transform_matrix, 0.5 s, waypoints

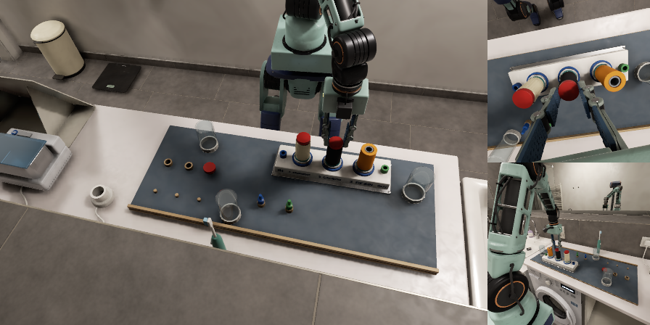R 466 130 165, 1 0 -100, -3 100 0, 36. Base. Camera 1085 81 914, -55 -19 -81, -20 97 -9
matrix: -1.000 -0.030 0.007 0.466 -0.030 1.000 -0.003 0.130 -0.007 -0.003 -1.000 0.165; gripper: 0.036
base: 0.000 0.000 0.000

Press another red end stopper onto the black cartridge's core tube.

matrix: -1.000 -0.031 0.004 0.467 -0.031 1.000 0.000 0.130 -0.004 0.000 -1.000 0.143; gripper: 0.026
